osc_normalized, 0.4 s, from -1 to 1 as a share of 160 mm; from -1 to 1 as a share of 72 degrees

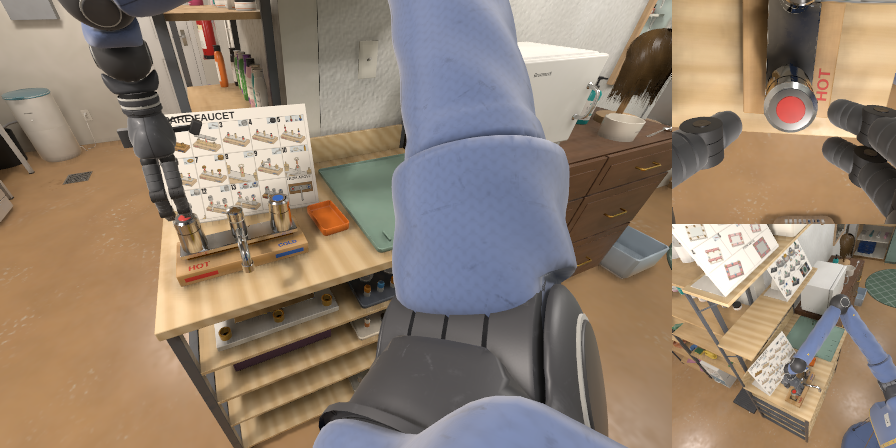R 666 -326 184, 0 1 -100, -84 55 0, 61, tips 0 -42 176, 15 41 178, -15 41 178. Base. Head -56 37. Camera 103 -78 520, 44 -66 -61, -83 -56 0

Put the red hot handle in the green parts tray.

[-0.035, 0.003, -0.211, 0.000, 0.000, 0.000, 0.19, 0.000, 0.000, 0.000, 0.000, 0.000, 0.000, 0.000, 0.000, 0.000, 0.000, 0.000, 0.000, 0.000, 0.000]
